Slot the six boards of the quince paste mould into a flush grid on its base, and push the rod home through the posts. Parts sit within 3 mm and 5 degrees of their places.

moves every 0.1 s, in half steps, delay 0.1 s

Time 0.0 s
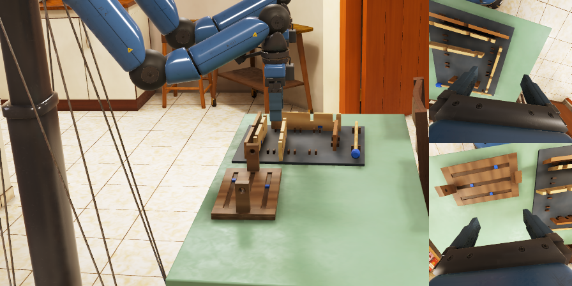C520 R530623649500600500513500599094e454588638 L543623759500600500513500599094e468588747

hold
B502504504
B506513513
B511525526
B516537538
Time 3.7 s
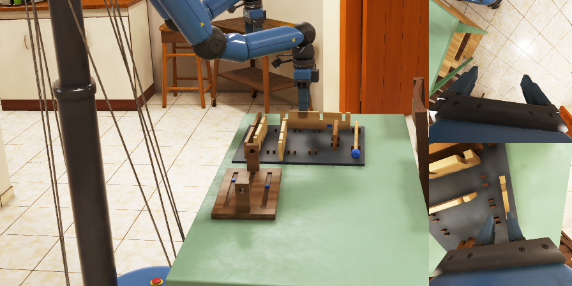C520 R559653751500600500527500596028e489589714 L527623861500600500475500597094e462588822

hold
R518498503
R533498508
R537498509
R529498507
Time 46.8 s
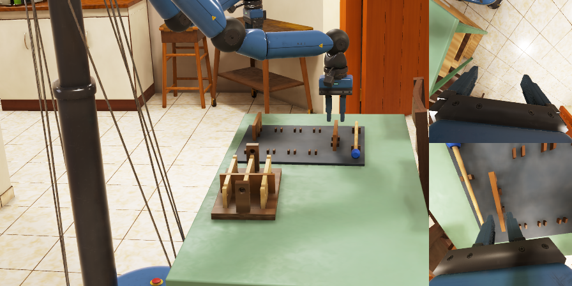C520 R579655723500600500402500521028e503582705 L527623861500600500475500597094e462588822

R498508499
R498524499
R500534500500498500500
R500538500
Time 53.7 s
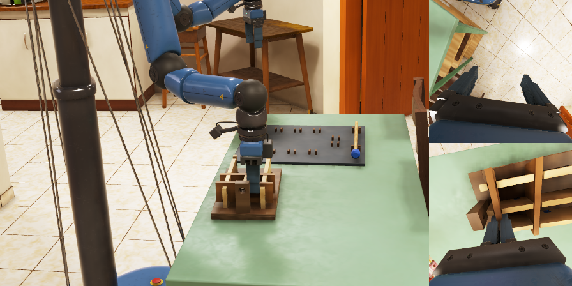C520 R513659613499600500515500599009e462599676 L527623861500600500475500597094e462588822

R500508500
R500508500
hold
R498502499
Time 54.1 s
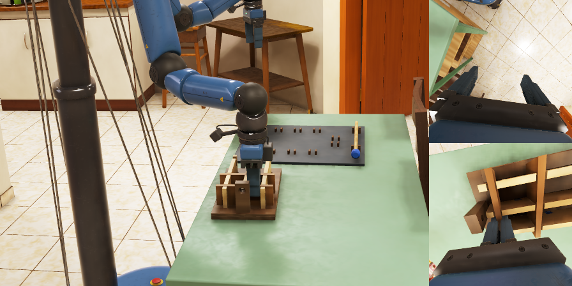C520 R513661613499600500515501599009e462599675 L527623861500600500475500597094e462588822

hold
R500502500
R500502500499500502510
R500502500499500502506
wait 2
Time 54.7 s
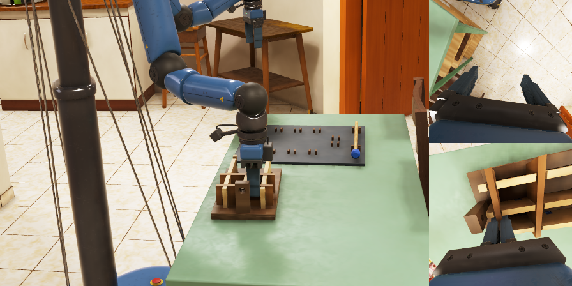C520 R513661613499600499515501599009e462599675 L527623861500600500475500597094e462588822

hold
hold
R500496500
R499476502
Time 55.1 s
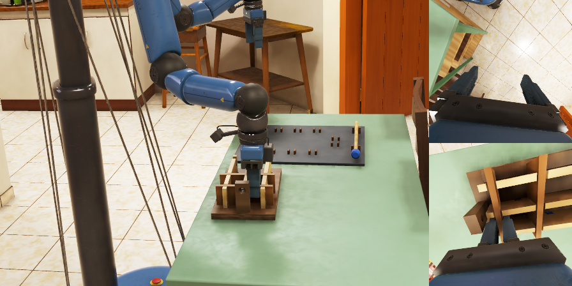C520 R513661613499600499515501599015e463599675 L527623861500600500475500597094e462588822

R499456502
R499442502
R500434506500498500500
R502442534502490501500
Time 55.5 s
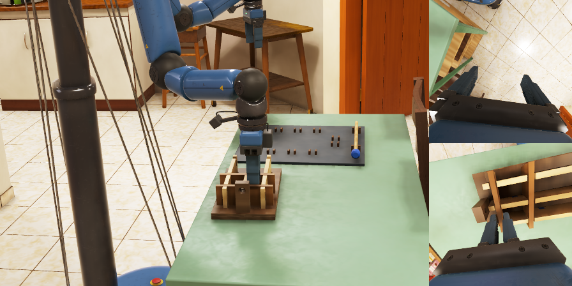C520 R513651614499600499515501599015e462599676 L527623861500600500475500597094e462588822

R506458566502480501500
R505478595500470500500
R506494614500464500513
R508502621502462501500
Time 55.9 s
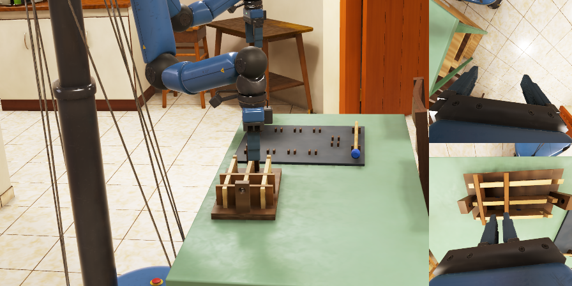C520 R514643630499600499497501600015e459600683 L527623861500600500475500597094e462588822

R510504622502462499500
R508504621502462499500
R509504619502462501500
R509506619502462501500
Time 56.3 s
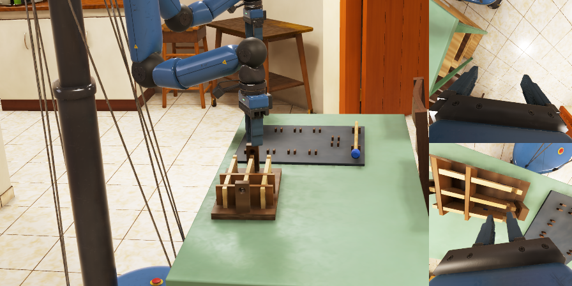C520 R516644657499600499469501595028e448601693 L527623861500600500475500597094e462588822

R509504619502464499500
R510504622502464499500
R510504622502462499500
R510504622502462501500
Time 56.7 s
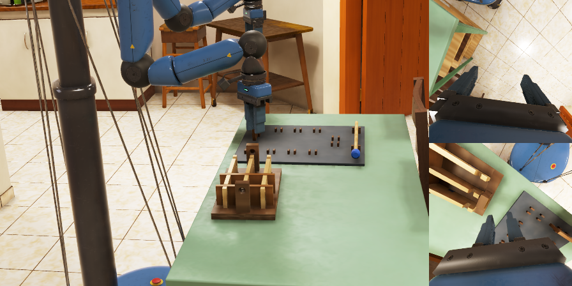C520 R518644683500600499443501582028e441601694 L527623861500600500475500597094e462588822

R510504622502462501500
R510504622502462499500
R510504622502462499500
R510504622502464501500
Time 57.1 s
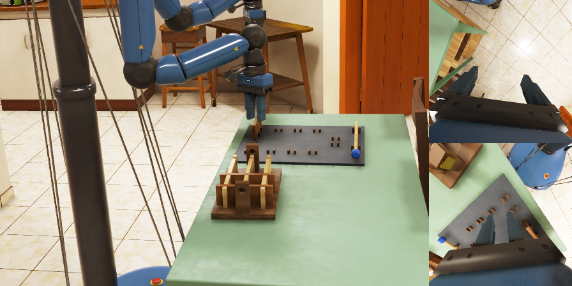C520 R520645710500600499422501563028e443601691 L527623861500600500475500597094e462588822

R508504621502464501500
R509502624502462501500
R510504622504462501500
R508516613504464501500
